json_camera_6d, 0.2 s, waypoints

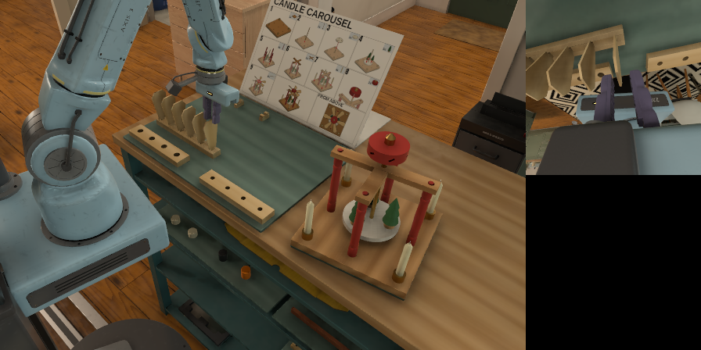R -129 -144 1067, -9 83 56, 74 43 -52, 19. Base. Camera 710, 1 -76 -65
{"arm": {"position": [-0.129, -0.144, 1.067], "rotation": [0.668, -0.366, 0.648, 0.739, 0.428, -0.521], "gripper": 0.019}, "base": [0.000, 0.000, 0.000]}

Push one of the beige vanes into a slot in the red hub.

{"arm": {"position": [-0.129, -0.129, 1.080], "rotation": [0.675, -0.363, 0.642, 0.732, 0.434, -0.524], "gripper": 0.019}, "base": [0.000, 0.000, -0.001]}
